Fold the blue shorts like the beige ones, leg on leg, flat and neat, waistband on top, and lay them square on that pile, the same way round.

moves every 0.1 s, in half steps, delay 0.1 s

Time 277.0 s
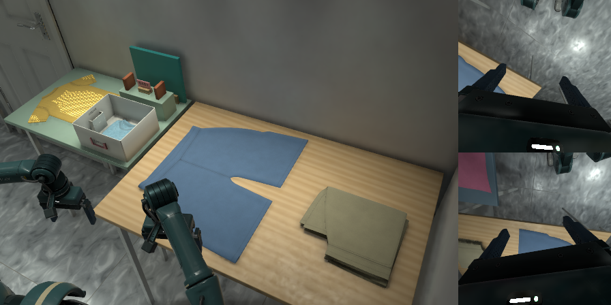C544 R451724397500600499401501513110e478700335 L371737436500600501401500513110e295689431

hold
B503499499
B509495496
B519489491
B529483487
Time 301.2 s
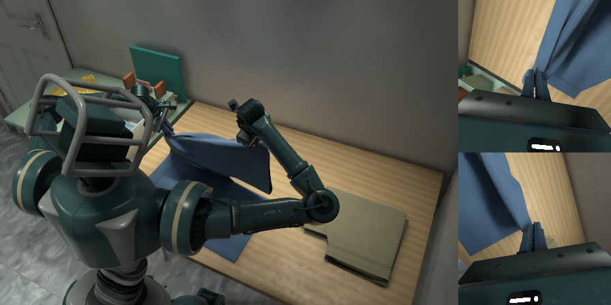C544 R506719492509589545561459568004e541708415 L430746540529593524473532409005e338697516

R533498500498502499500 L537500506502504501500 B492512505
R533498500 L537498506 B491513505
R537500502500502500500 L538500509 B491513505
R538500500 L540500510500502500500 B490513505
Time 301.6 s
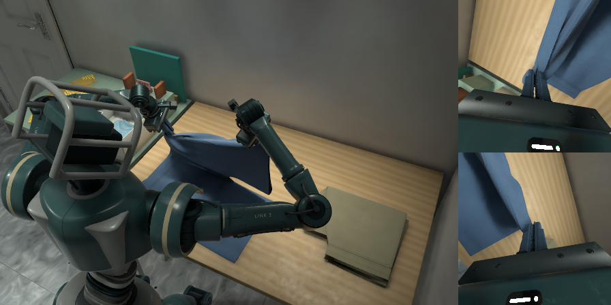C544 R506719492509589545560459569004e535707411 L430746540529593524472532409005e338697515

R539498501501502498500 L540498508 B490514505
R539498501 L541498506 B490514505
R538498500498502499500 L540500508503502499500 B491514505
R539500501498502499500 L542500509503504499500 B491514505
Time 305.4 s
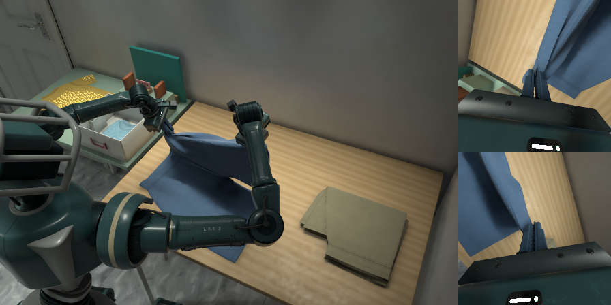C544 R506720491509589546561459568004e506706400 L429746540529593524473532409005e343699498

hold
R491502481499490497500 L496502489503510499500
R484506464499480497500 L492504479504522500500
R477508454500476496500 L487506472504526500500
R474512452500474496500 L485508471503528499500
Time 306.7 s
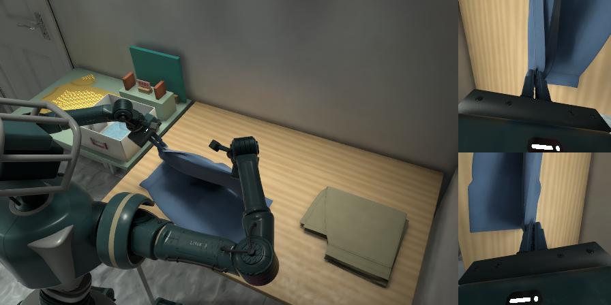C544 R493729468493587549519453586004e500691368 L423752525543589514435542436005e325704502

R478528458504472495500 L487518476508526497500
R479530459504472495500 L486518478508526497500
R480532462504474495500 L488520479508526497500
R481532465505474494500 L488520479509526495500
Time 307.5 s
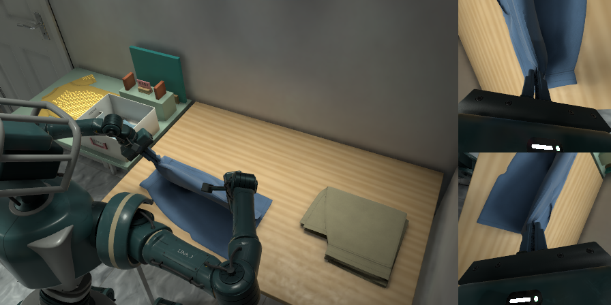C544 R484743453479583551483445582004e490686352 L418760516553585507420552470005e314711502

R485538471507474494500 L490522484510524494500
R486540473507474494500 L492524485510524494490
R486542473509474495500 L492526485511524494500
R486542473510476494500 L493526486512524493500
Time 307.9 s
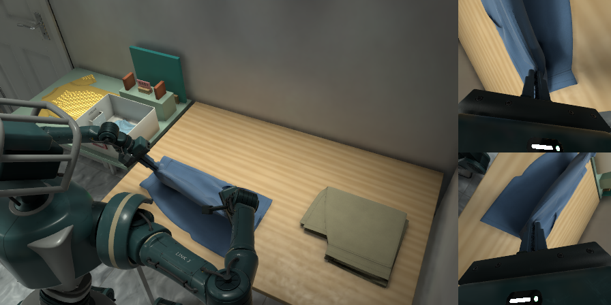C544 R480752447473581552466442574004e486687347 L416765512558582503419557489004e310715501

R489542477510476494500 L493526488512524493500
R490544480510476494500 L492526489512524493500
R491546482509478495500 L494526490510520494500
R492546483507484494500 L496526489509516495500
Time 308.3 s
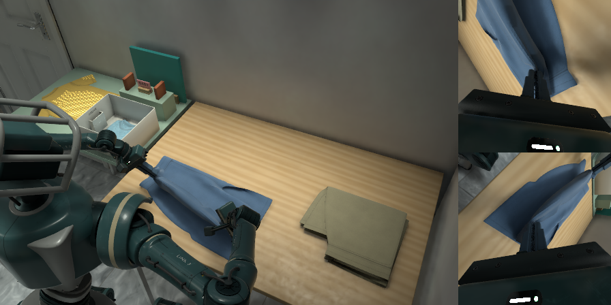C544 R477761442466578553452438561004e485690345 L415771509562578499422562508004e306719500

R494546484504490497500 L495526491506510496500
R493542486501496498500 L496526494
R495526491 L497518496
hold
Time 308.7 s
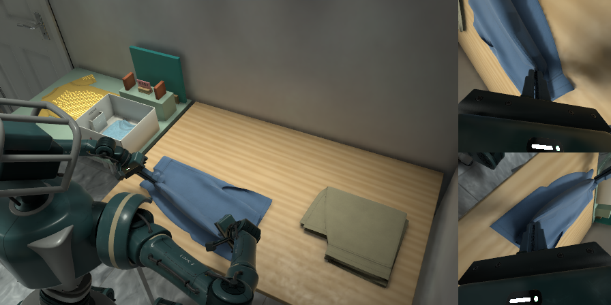C544 R476771439464577553447437557004e486692345 L414776507564577498424563515004e304723498

hold
R502500501
hold
hold
hold
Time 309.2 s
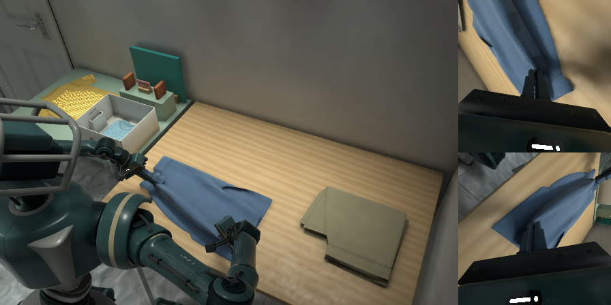C544 R476771439465577553447437557004e486692346 L414777507564577498424563515004e304723498

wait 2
R504494506499506502500 L502496505497494501500
R508488515497512505500 L504492511495486502500
R511484519495514506500 L505490513492482503500
R513482519495516506500 L507490514492482503500
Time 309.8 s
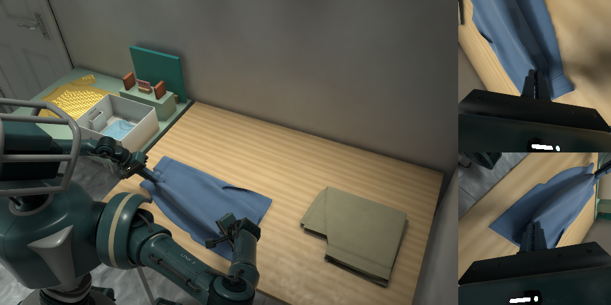C544 R476770441466577554451437560004e487692346 L415776508563577499423563509004e305723498

R512482521495518506500e506498505 L507490514490480502500
R513480524494520508500 L506488516490478502500
R516478527495522511500 L508488517490476502500
R516478527495522511500 L509488518488474501500
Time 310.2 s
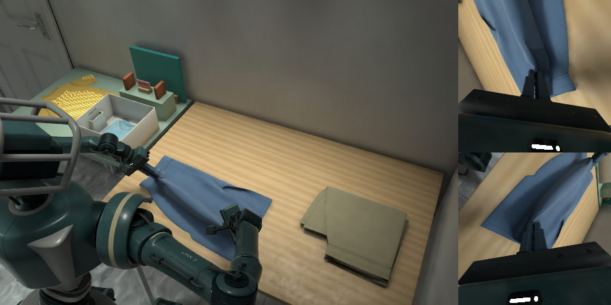C544 R480765446469578554465437569004e488691349 L416773512562579504422562491004e307721499

R518476528495524511500 L509486519488472501500
R517474530495526511500 L509484519488470501500
R518474533495526511500 L510484520487470500500
R518472533495526511500 L509486522487468499500
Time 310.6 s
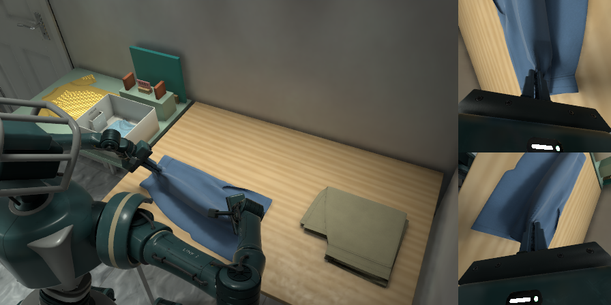C544 R483760453473578557484438577004e491690352 L418770515560580509426559469004e310720500

R518472533494528513500 L509484522487468499500
R520470534496528514500 L509484522487466499500
R521472534495530515500 L511482523487466499500
R521472534495530515500 L511482523486466496500
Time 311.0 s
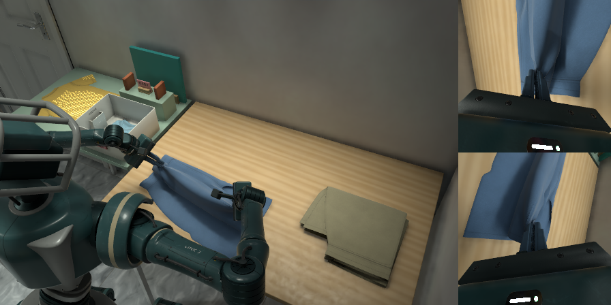C544 R488754460477578559506441580004e493689356 L420767520558580516437556446004e313720500

R521470536498530514500 L511484523486466496500
R521468536498530514500 L509484522486464496500
R522468537497530516500 L511482523487464494500
R522468537497530516500 L511482523487464494500
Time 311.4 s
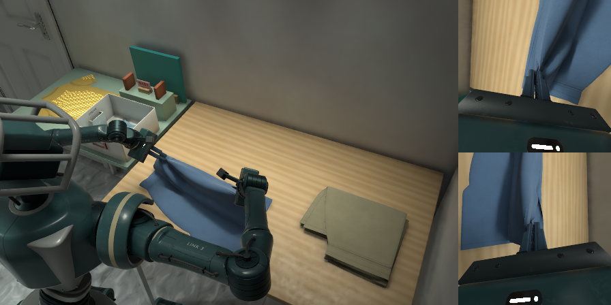C544 R492747468482577561530445578004e496690360 L423763525555580523456551427004e317719500

R522470537499530517500 L510482525487464494500
R522470537499532517500 L512482526488464492500
R522470537499532517500 L511482523488464492500
R521468536499530515500 L511482523489466490500
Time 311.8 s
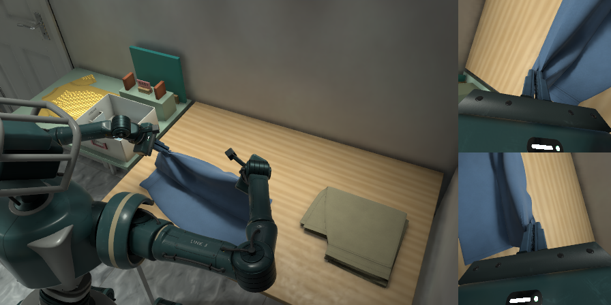C544 R497741475486576563551451571004e499692366 L425760530553580529477546414004e321718500

R521468536499530515500 L511482523489466490500
R521470534500528518500 L510484525489466490500e520492500
R521470534500528518500 L511482523490466489500
R521470534501528516500 L509482522490466489500
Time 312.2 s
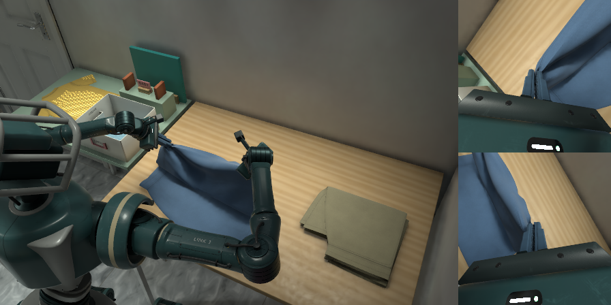C544 R501735482490575565570459558004e502695372 L427756535551579535503539408004e325718500

R520470534501528516500 L510484520490468489500
R520472534501526516500 L512484521492470489500
R519474531502526514500 L510486520493470488500
R519474531502524514500 L509484519493472488500
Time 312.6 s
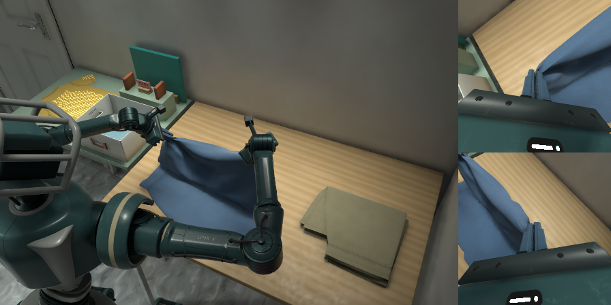C544 R506728491495574567586469540004e504698379 L430752540548577542530530410004e329717500

R518476528502524514500 L509486519493472488500
R516476527502522514500 L509486518494474489500
R516478527503520512500 L508488517494476489500
R515478525501520512500 L508488517494476489500
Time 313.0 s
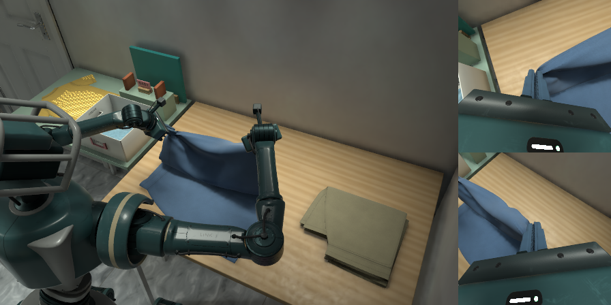C544 R510723497499572569595479524004e506701386 L432749544546575547550522416004e333717499

R514480522501518512500 L508488517494478490500
R514482522504516511500 L507488514495480491500
R511484519502516510500 L506490511495484491500
R510486516502514510500 L504492511497486492500
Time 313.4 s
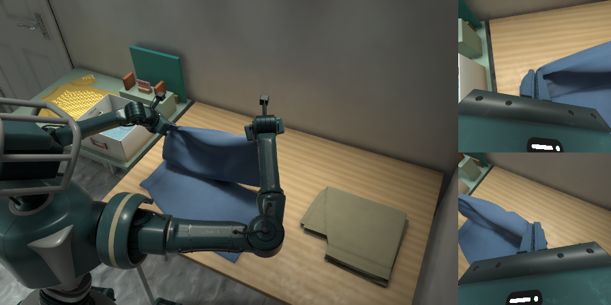C544 R513719502502571570598486511004e506703392 L433747547544574551564514424004e336716499

R505490509 L501496507498490495500
R503496504 L502498501499496497500
hold
hold
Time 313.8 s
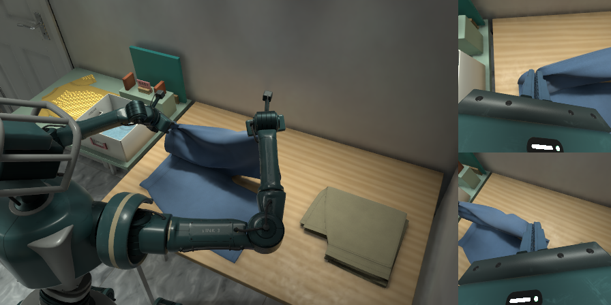C544 R514717503503571570599490506004e506704395 L434746548543573552568511428004e338716498

hold
hold
hold
hold
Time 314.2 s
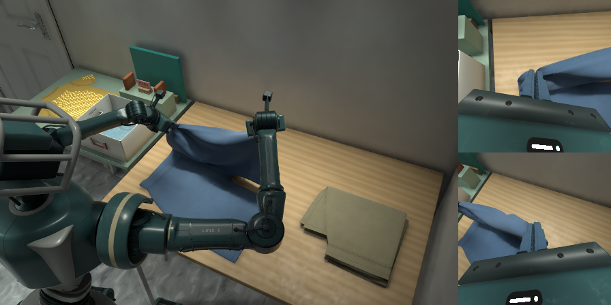C544 R514717503503571570599490507004e506704395 L434746548543573552568511428004e338716498

hold
hold
hold
hold
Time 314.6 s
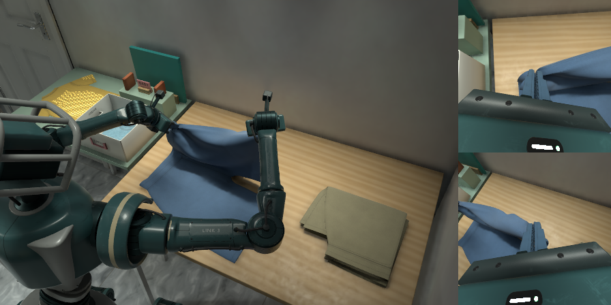C544 R514717503503571570599490507004e506704395 L434746548543573552568511428004e338716498

hold
hold
hold
hold
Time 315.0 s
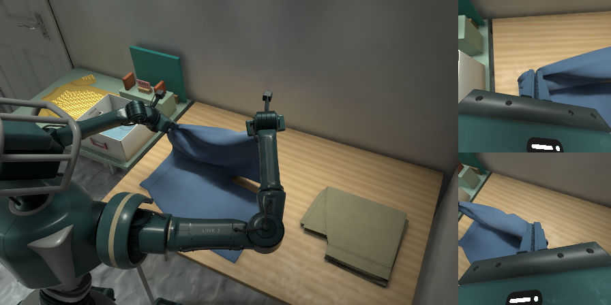C544 R514717503503571570599490507004e506704395 L434746548543573552568511428004e338716498

hold
hold
hold
hold
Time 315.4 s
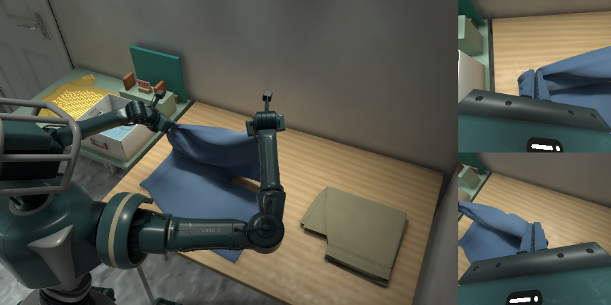C544 R514717503503571570599490507004e506704395 L434746548543573552568511428004e338716498

hold
hold
hold
hold
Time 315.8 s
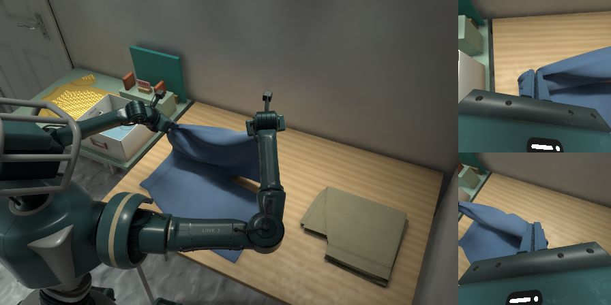C544 R514717503503571570599490507004e506704395 L434746548543573552568511428004e338716498

hold
hold
hold
hold
hold
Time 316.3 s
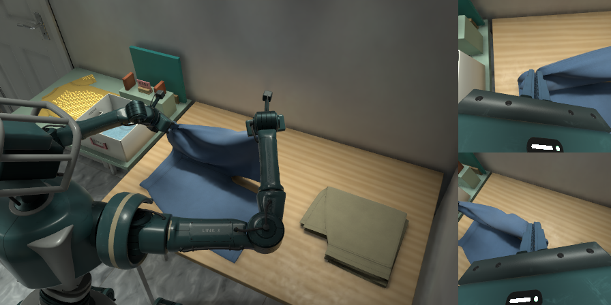C544 R514717503503571570599490507004e506704395 L434746548543573552568511428004e338716498

hold
hold
hold
hold
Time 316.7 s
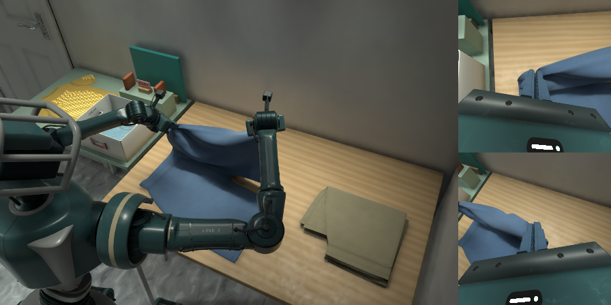C544 R514717503503571570599490507004e506704395 L434746548543573552568511428004e338716498

hold
R496510489 L498506495
R490520480499500502500 L494512490501500498500
R488528474501500503500 L491516487
R486530473501500503500 L489516486499498497500
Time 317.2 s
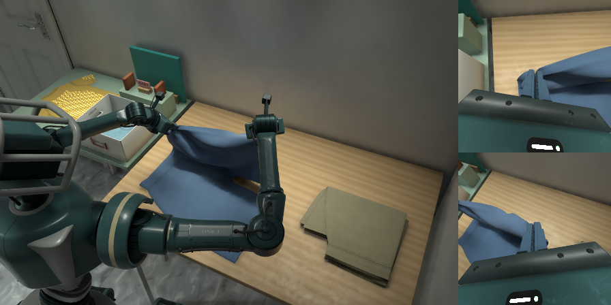C544 R513719501503571570599490507004e506703392 L433747547544573552568511428004e336718498

R483532470501498503500 L491518482499498497500
R482534467500498504500 L489522481502498496500
R481538465500498504500 L487522481
R480540462501498503500 L488524479499500497500
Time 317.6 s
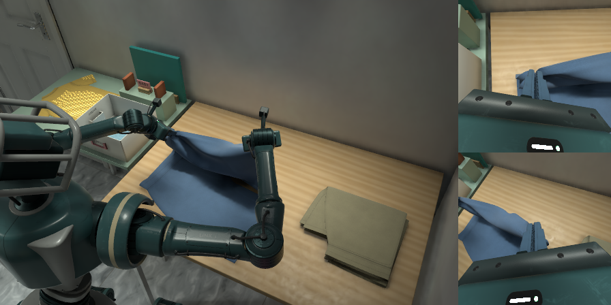C544 R510726495501571571599492507004e505700383 L431751544545572553569510428004e333721498

R479544459503498504500 L488526479499500497500
R478544457e485480453 L486526478502498496500
R478546457500498504500 L484526477502498496500
R478546458500498504500 L485528475500498496500
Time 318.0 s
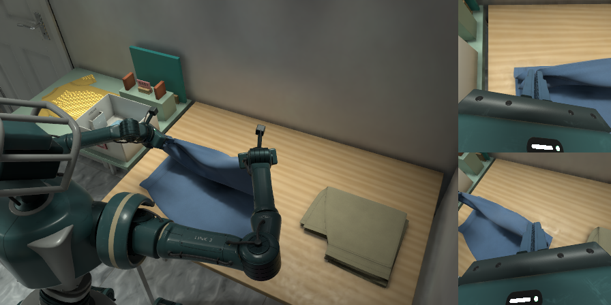C544 R506734488498570572599494508004e502695373 L429756540546571553569509429004e328725498

R477550456500498504500 L487530476
R477550454502498505500 L487528476502498496500
R477550454 L485528475502498496500
R477550454500498504500 L483530474500498496500
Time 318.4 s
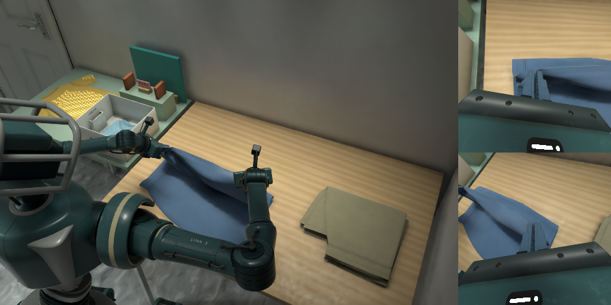C544 R500746477495569573600497509003e499690365 L425762534548569555571507430004e324731497

R476550453500498504500 L485530475500500496500
R477548456502498505500 L485528475500500496500
R477548456 L485528475502498496500
R478548457501500503500 L485528475502498496500
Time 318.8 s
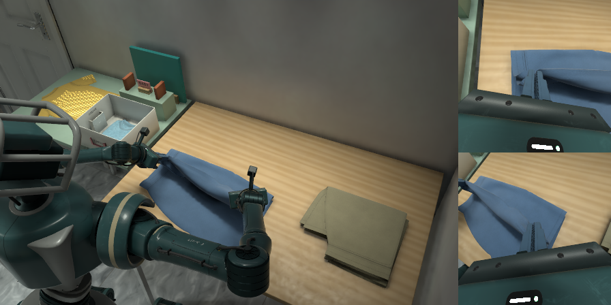C544 R496755469492568573599500510003e495687360 L422768529549567555571506430004e319736494

R478548457500498504500 L486528478
R480546458500498504500 L488526479500500496500
R481544460 L488526479500498496500e484512492
R481540460501498503500 L486524478e484496501
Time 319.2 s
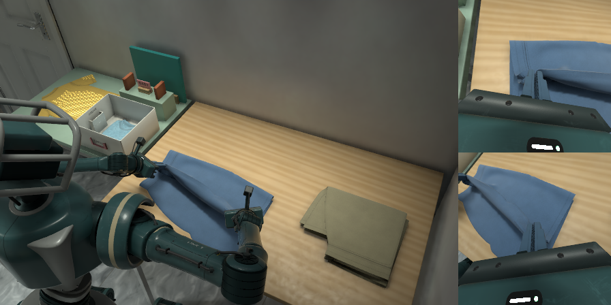C544 R491766459490567574599503512003e493688356 L419774524550565556572505430004e315741492

R485538462 L488522479501498498500e492462521
R486536465501500503500 L492520479499500497500e505420540
R485536466498500504500 L497520479499500497500e530380549
R488532470498498504500 L489520486498498499500e550358544
